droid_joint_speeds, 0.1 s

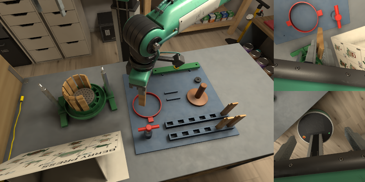R joints 93 42 -80 132 -80 97 -89, 402 -135 330, 0 0 -100, 0 -100 0, 110. L joints 103 52 -109 91 98 -82 -52, 635 347 259, -1 0 -100, 100 1 -1, 13. Torso joints 758. Base. Camera 922 426 684, -53 -18 -83, -30 95 -2

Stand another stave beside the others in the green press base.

[-0.01, 0.00, -0.01, 0.01, -0.01, 0.00, 0.00, 0.00, 0.09, -0.47, 0.01, 0.15, 0.11, 0.01, 0.05, 0.94, 0.004, 0.000, 0.000, 0.00]
